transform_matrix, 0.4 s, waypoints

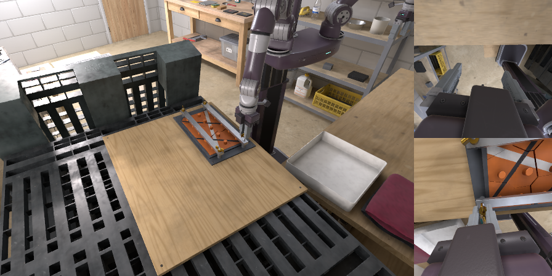R 273 -529 993, 0 0 -100, -100 -8 0, 17. L 216 507 1207, 0 0 -100, 0 -100 0, 94. Base. Camera 905 -1067 1672, -66 37 -65, 50 87 -1
right matrix: 0.081 -0.997 -0.001 0.273 -0.997 -0.081 0.001 -0.529 -0.001 0.000 -1.000 0.993; gripper: 0.017
left matrix: 1.000 0.000 0.000 0.216 0.000 -1.000 0.003 0.507 0.000 -0.003 -1.000 1.207; gripper: 0.094
base: 0.000 0.000 0.000

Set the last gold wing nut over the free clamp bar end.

right matrix: 0.012 -1.000 0.014 0.274 -1.000 -0.012 -0.005 -0.530 0.005 -0.014 -1.000 0.986; gripper: 0.000
left matrix: 1.000 0.000 0.001 0.216 0.000 -1.000 0.002 0.507 0.001 -0.002 -1.000 1.207
